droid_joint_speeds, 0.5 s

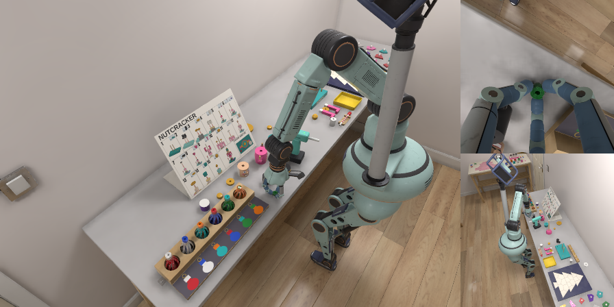R joints -60 37 114 -15 26 -15, 201 392 17, 0 0 -100, 2 100 0, 17, tips 0 -15 148, 14 8 148, -15 9 148. Torso joints 282. Base. Camera -180 1039 970, 49 -52 -70, -76 -64 -6

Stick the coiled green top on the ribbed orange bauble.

[0.00, -0.03, 0.00, 0.02, 0.03, -0.02, 0.99, 0.000, 0.000, 0.000, 0.000, 0.000, 0.000, 0.000, 0.000, 0.000, 0.000, 0.000, 0.000, 0.000]
